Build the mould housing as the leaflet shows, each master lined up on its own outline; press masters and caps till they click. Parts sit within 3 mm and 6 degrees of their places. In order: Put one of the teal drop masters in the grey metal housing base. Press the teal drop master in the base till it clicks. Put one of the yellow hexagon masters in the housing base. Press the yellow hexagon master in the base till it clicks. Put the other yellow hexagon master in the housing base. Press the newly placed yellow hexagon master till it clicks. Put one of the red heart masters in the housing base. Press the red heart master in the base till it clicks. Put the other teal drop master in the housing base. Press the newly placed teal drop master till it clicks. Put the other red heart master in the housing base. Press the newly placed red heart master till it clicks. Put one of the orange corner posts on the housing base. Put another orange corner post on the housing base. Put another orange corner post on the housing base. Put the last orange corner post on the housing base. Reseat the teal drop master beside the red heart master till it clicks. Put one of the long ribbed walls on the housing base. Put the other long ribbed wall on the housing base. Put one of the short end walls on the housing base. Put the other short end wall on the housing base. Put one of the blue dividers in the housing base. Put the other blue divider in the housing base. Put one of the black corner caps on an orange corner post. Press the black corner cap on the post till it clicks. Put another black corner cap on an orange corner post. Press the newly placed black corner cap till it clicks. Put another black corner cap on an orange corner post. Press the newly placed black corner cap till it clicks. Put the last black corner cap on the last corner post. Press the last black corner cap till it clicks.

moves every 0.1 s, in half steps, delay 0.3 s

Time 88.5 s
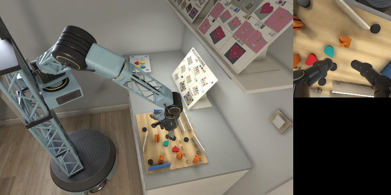C546 R532721392495599511456488589040t500467676i530623659m500530678r470623658e444581379

R500546500
R500530500
R498518502
R498508500
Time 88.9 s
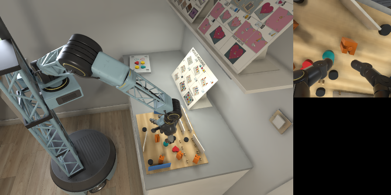C546 R532732392495599511456488589040t500467676i530623659m500530678r470623658e448587377

hold
Rt500499500
hold
hold
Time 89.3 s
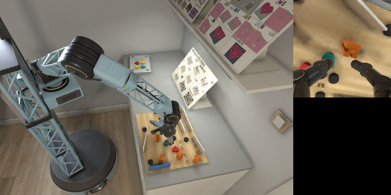C546 R532735392495599511456488589039t500468676i530623659m500530678r470623658e449589377

R501506506
R504506511
hold
R503502507
R500486502t500499501
R500464498500500500500
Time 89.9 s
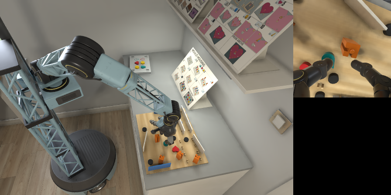C546 R532735392495599510456489589039t500467675i530623659m500530678r470623658e450588378

R505440487496500499500
R510432476491500496500t500501500
R514448466487500493500
R511472468489500495500
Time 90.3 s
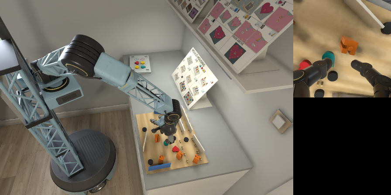C546 R533732392495599510456489589040t500467676i530623659m500530678r470623658e449587378

R507490479492500498500
R504498491496500499500
hold
hold
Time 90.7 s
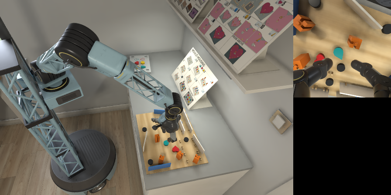C546 R535722387499600503456496590040t500467676i530623659m500530678r470623658e446580382

hold
R499494504
R496490509504500501500
R491490521507500504500
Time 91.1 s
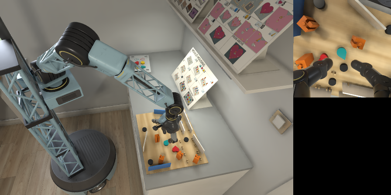C546 R535721385499600502456498590040t500467676i530623659m500530678r470623658e446579382

R487496530513500507500
R488498534513500507500
R491500529511500505500
R495500515
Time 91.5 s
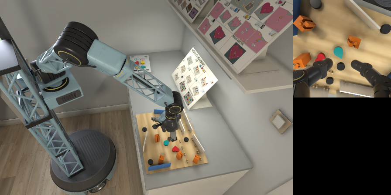C546 R534720388498600505456495590040t500467676i530623659m500530678r470623658e445579382

hold
hold
hold
R498512500
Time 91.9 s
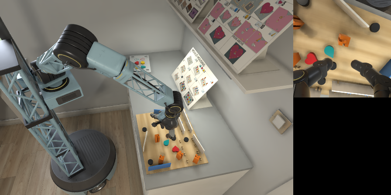C546 R533720393495599511456488589040t500467676i530623659m500530678r470623658e445580380

R498526500
R498546500
R500556498
R500556498e517534487
R500544500
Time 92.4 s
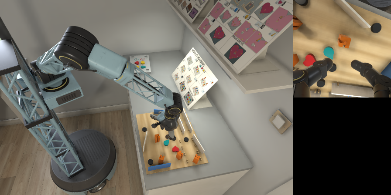C546 R532723393495599511456488589040t500467676i530623659m500530678r470623658e445581380

R500528500
R500518502
hold
hold
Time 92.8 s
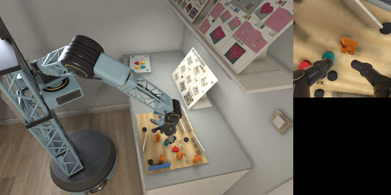C546 R532733393494599511456487589040t500467676i530623659m500530678r470623658e449588378

R501504506
R504504511t500499500
R504504511
R503502507
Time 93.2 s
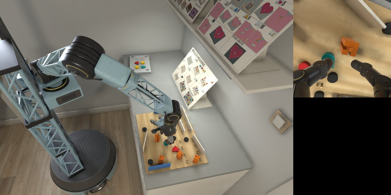C546 R533735393495599511456488589039t500468676i530623659m500530678r470623658e450589378

R500484502
R500464498500500500500
R503440486495500497500
R508434475491500496500
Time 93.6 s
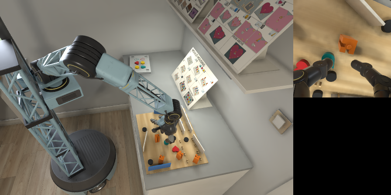C546 R533735394495599511456488589039t500467676i530623659m500530678r470623658e450589379

R514448466489500495500
R514472466489500495500
R509490479491500496500
hold
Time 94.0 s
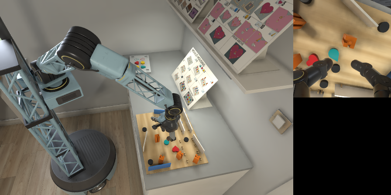C546 R534723391497600506456493590039t500467676i530623659m500530678r470623658e447582381

hold
R500500498
hold
R498498502502500500500
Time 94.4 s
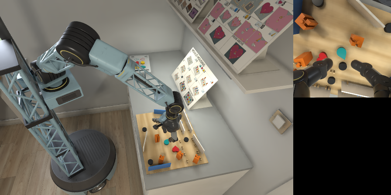C546 R536721387500600501456498590039t500467676i530623659m500530678r470623658e446579383

R497492505
R495490513505500503500
R489492528509500506500
R486498534513500507500
